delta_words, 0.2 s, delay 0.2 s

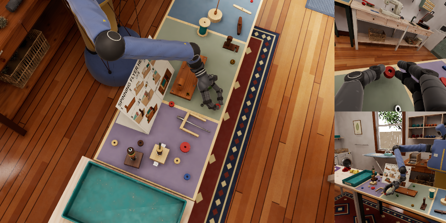R 318 1366 582, 52 48 -71, -68 -27 -68, 27, tips 0 -24 178, 15 27 178, -15 22 181. Base. Camera 1430, 3 93 36, 100 -3 0

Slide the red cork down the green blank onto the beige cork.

R right 5 up 47 near 9 cw 5 close 15t500506498i500500500m500490497 B500500500
